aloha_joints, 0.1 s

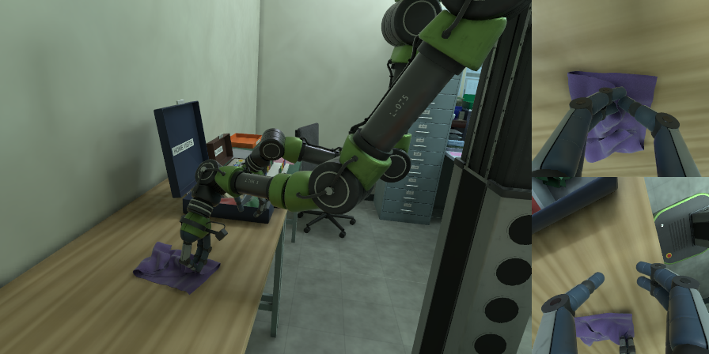R joints -8 -6 109 -18 -67 -152, 485 -194 923, 0 0 -100, -95 31 0, 44, tips 0 -31 146, 12 30 147, -12 30 147. L joints -26 21 64 -40 -89 -79, 573 59 862, 5 -2 -100, 30 95 -1, 0, tips 0 5 142, 12 -1 145, -12 -7 144. Torso joints 745. Base. Camera 291 768 1356, 14 -94 -31, -99 -16 5
[-0.455, 0.372, 1.118, -0.691, -1.559, -1.372, 0.00, 0.000, 0.005, 0.142, 0.012, -0.001, 0.145, -0.012, -0.007, 0.144, -0.147, -0.107, 1.896, -0.319, -1.163, -2.648, 0.35, 0.000, -0.031, 0.146, 0.012, 0.030, 0.147, -0.012, 0.030, 0.147, 0.745, 0.000, 0.000, 0.000]

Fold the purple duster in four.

[-0.457, 0.350, 1.141, -0.692, -1.551, -1.384, 0.00, 0.000, -0.016, 0.129, 0.012, 0.019, 0.133, -0.012, 0.010, 0.136, -0.147, -0.107, 1.896, -0.319, -1.163, -2.648, 0.35, 0.000, -0.031, 0.146, 0.012, 0.031, 0.147, -0.012, 0.031, 0.146, 0.745, 0.000, 0.000, 0.000]
